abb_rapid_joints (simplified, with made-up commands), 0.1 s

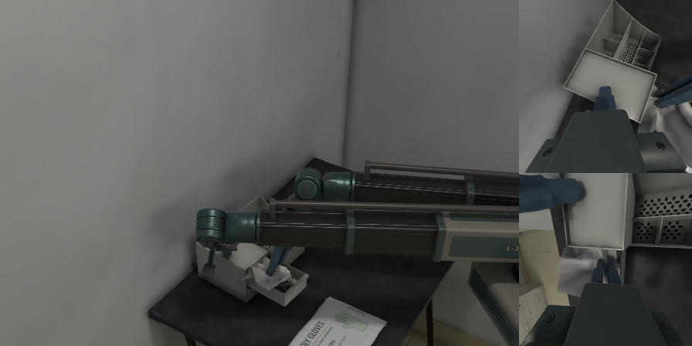R joints -70 223 227 15 -72 35, 310 718 82, -12 37 -92, 52 -76 -38, 7. L joints 75 161 163 37 -94 -96, 369 819 113, 57 -22 -79, -37 -93 -1, 0. Torso joints 592. Camera -949 1006 1244, 81 -16 -56, -20 -98 -1
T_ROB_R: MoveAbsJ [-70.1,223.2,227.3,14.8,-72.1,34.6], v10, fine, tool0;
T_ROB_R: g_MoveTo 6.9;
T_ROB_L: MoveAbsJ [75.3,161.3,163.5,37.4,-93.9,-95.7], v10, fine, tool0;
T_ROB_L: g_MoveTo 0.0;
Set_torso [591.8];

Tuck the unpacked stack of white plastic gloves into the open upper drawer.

T_ROB_R: MoveAbsJ [-70.1,223.7,227.8,14.2,-71.9,34.6], v30, fine, tool0;
T_ROB_R: g_MoveTo 25.9;
T_ROB_L: MoveAbsJ [75.2,161.6,163.8,37.0,-94.0,-95.5], v20, fine, tool0;
T_ROB_L: g_MoveTo 0.3;
Set_torso [591.0];
